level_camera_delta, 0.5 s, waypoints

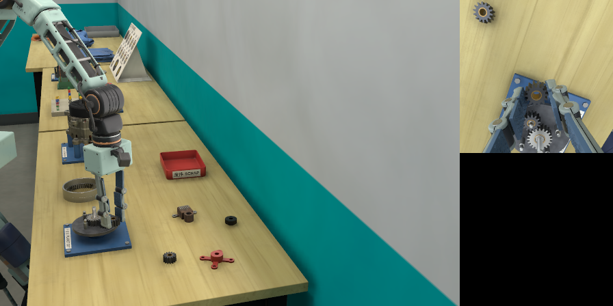R -274 605 1200, 1 100 -1, -61 0 -79, 30. Base. Camera 1486, 0 35 94, 100 -1 0

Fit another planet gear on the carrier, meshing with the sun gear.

R424467573500492501487
